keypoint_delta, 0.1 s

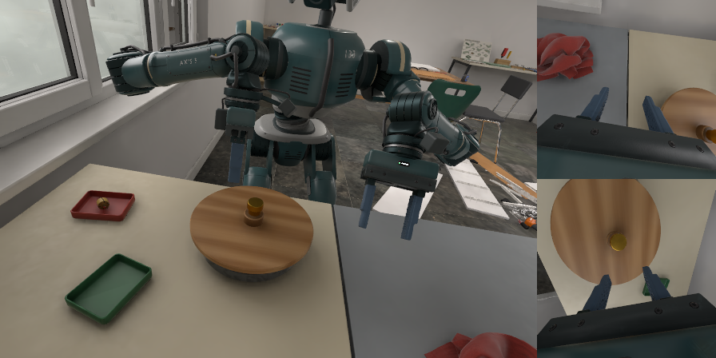R -30 284 463, -2 96 -28, 6 -28 -96, 56. L 235 295 353, -16 79 -59, -96 1 27, 60. Base. Camera 460, 7 54 84, 99 -12 0

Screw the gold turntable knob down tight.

R468495527495497462496476471 L500500500 B500500500
